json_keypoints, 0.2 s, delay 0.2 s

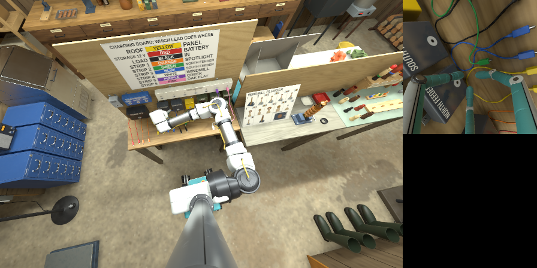R 641 136 87, 51 -3 -86, -42 86 -28, 28, tips 0 -21 199, 17 10 200, -18 10 200. Base. Camera 39 -17 1049, 36 -9 -93, -24 -97 0
{"arm": {"points": [579.7, 139.8, 189.9, 651.1, 115.4, 93.6, 630.7, 156.6, 79.9], "thumb": [0.0, -20.5, 199.4], "index": [17.4, 9.9, 199.7], "middle": [-17.8, 10.4, 199.6]}, "base": [0.0, 0.0, 0.000]}

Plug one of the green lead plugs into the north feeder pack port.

{"arm": {"points": [604.9, 135.4, 169.6, 636.2, 110.1, 54.0, 640.2, 157.8, 54.6], "thumb": [0.0, -20.1, 199.3], "index": [17.5, 9.9, 199.7], "middle": [-17.9, 10.4, 199.6]}, "base": [0.0, 0.1, 0.000]}
